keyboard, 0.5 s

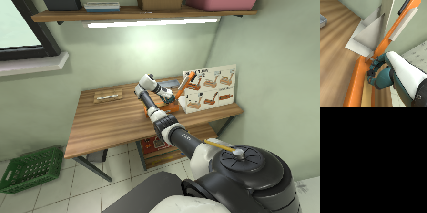R 63 563 577, 14 99 0, 99 -14 7, 20, tips 16 30 124, 24 65 125, 6 64 124, -9 40 63, -21 39 57. Base. Head -34 45. Camera 1449, 1 73 68, 100 -2 0

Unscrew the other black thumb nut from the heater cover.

> d2 f1 s1 q47 x16 thumb 0 1 -1 index 0 -3 -1 middle -1 -2 0 ring 0 0 -4 little -1 1 -3
